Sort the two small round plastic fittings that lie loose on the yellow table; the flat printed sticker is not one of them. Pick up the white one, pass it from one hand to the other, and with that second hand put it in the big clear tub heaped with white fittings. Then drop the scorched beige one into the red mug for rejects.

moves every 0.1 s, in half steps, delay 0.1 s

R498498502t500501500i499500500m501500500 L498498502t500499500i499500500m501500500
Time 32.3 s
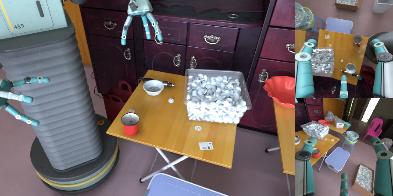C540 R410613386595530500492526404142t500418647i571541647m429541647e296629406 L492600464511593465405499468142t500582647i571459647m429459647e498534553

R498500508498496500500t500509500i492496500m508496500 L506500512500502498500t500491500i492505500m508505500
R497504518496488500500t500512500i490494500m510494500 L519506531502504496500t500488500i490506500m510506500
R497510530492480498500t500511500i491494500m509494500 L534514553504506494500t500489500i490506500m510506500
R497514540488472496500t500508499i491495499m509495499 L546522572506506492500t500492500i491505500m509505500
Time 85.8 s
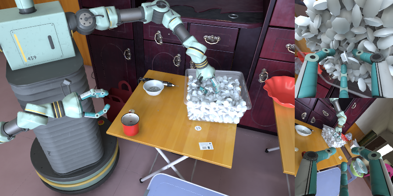C540 R453639419589509544545480413046t500469646i526515647m474515647e337663400 L575684488542590494409542497050t500533647i528483647m471484647e509602541

hold
hold
hold
hold
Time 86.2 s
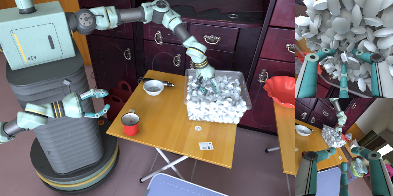C540 R453639419589509544545480413046t500469646i526515647m474515647e337663400 L575684488542590494409542497050t500533647i528483647m471484647e509602541

hold
hold
hold
hold
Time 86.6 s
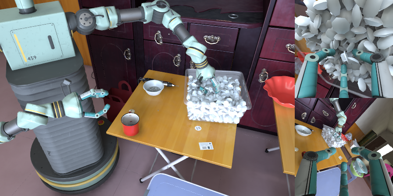C540 R453639419589509544545480413046t500469646i526515647m474515647e337663400 L575684488542590494409542497050t500533647i528483647m471484647e509602541

hold
hold
hold
hold
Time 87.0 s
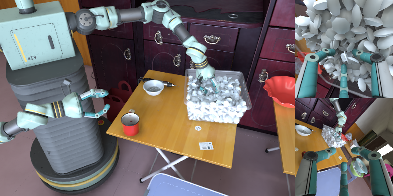C540 R453639419589509544545480413046t500469646i526515647m474515647e337663400 L575684488542590494409542497050t500533647i528483647m471484647e509602541

hold
hold
hold
hold
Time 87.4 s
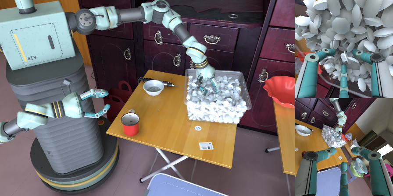C540 R453639419589509544545480413046t500469646i526515647m474515647e337663400 L575684488542590494409542497050t500533647i528483647m471484647e509602541

hold
hold
hold
hold
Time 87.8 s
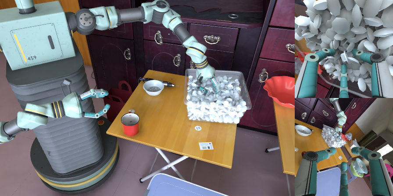C540 R453639419589509544545480413046t500469646i526515647m474515647e337663400 L575684488542590494409542497050t500533647i528483647m471484647e509602541

hold
hold
hold
hold
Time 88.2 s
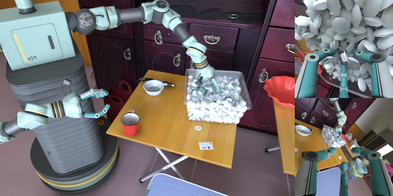C540 R453639419589509544545480413046t500469646i526515647m474515647e337663400 L575684488542590494409542497050t500533647i528483647m471484647e509602541

hold
hold
hold
hold
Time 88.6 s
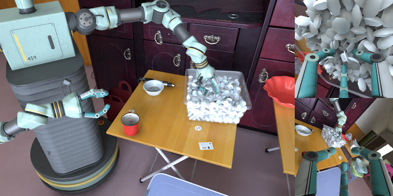C540 R453639419589509544545480413046t500469646i526515647m474515647e337663400 L575684488542590494409542497050t500533647i528483647m471484647e509602541

hold
hold
hold
hold
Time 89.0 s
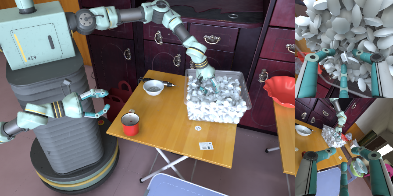C540 R453639419589509544545480413046t500469646i526515647m474515647e337663400 L575684488542590494409542497050t500533647i528483647m471484647e509602541

hold
hold
hold
hold
hold
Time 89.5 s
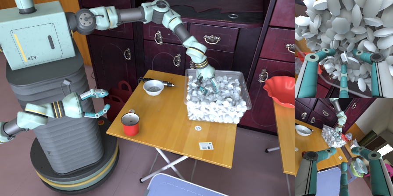C540 R453639419589509544545480413046t500469646i526515647m474515647e337663400 L575684488542590494409542497050t500533647i528483647m471484647e509602541

hold
hold
hold
hold
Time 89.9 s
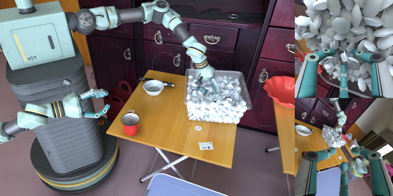C540 R453639419589509544545480413046t500469646i526515647m474515647e337663400 L575684488542590494409542497050t500533647i528483647m471484647e509602541

hold
hold
hold
hold
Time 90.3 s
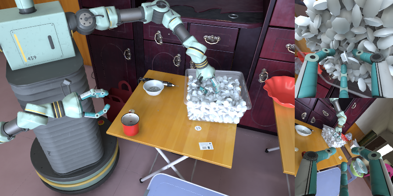C540 R453639419589509544545480413046t500469646i526515647m474515647e337663400 L575684488542590494409542497050t500533647i528483647m471484647e509602541

hold
hold
hold
hold
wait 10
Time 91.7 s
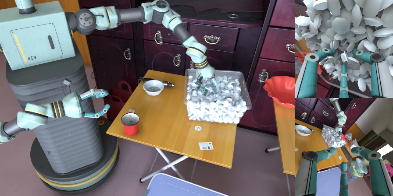C540 R453639419589509544545480413046t500469646i526515647m474515647e337663400 L575684488542590494409542497050t500533647i528483647m471484647e509602541

hold
hold
hold
hold
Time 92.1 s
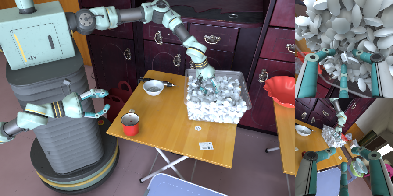C540 R453639419589509544545480413046t500469646i526515647m474515647e337663400 L575684488542590494409542497050t500533647i528483647m471484647e509602541

hold
L496476500
L496452500
L492422502
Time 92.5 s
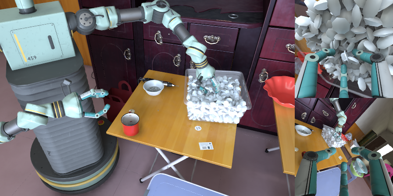C540 R453639419589509544545480413046t500469646i526515647m474515647e337663400 L575682488542590494409542497050t500533647i528484647m471484647e509600542

L482408503
L450416506500500502500
L414434509500500504500e477444543
L384460510500500508500e475444541
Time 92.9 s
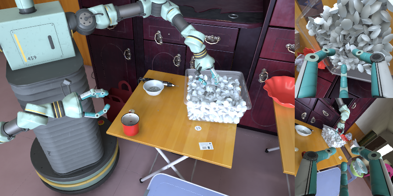C540 R453639419589509544545480413046t500469646i526515647m474515647e337663400 L569668489542591494409541497050t500533647i529484647m471484647e506591547

L370476510500500510500t500496500i496502500m504502500e475452537
L364490505502498512500t500497499i497502499m504502499
L364498497502498514500t500494498i492505497m508505497
L366514488499498516500t500499500i499501500m501501500
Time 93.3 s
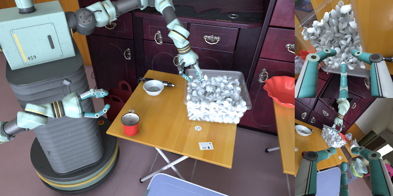C540 R453639419589509544545480413046t500469646i526515647m474515647e337663400 L546666489536593494407536497041t500529646i525486645m476486646e502583553

L373532482499498518500t500497499i496502499m504502499
L379552478499498518500t500501501i501499501m499499501
L387566474499500518500t500497499i496502499m504502499
L391576474499500518500t500500501i500500501m500500501
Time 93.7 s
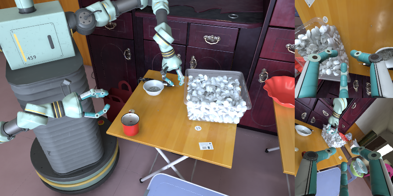C540 R453639419589509544545480413046t500469646i526515647m474515647e337663400 L525673486527596494404527496037t500527646i523487645m478487645e503585552

L395580474501500520500t500501501i502499501m498499501
L393580476501500520500
L393578478501500518500
L388574484501500518500
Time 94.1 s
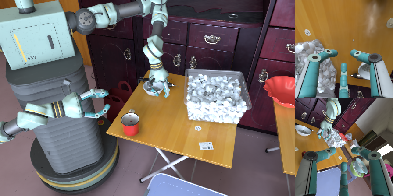C540 R453639419589509544545480413046t500469646i526515647m474515647e337663400 L507688481516599495401516496039t500528647i524486646m476486646e508596545

L386568490503500520500
L382564496505500520500
L384558500507500520500
L390550504506502514500
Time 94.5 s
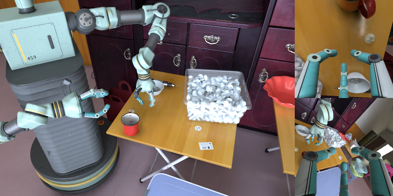C540 R453639419589509544545480413046t500469646i526515647m474515647e337663400 L488700480505600498400505496040t500528647i524486646m476486646e510609539

L400540507504502510500
L418528507
L434518506
L460508503
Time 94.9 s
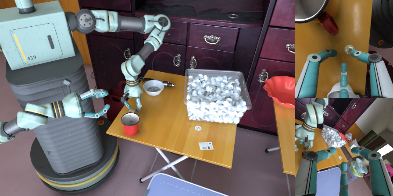C540 R453639419589509544545480413046t500469646i526515647m474515647e337663400 L473706481500600499400500497040t500528647i524486646m476486646e509619534

hold
hold
hold
L494510502t500496500i497502500m503502500
L490520504t500495500m504502500
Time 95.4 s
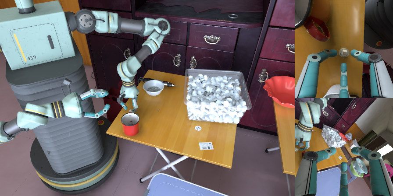C540 R453639419589509544545480413046t500469646i526515647m474515647e337663400 L470706481500600499400500497040t500528647i524486646m476486646e509621533

L488526504t500495500i496502500m504502500e498518488
L494520502t500495500i496502500m504502500
L498512500t500495500i496502500m504502500
L498504500500502500500t500495500i496502500m504502500
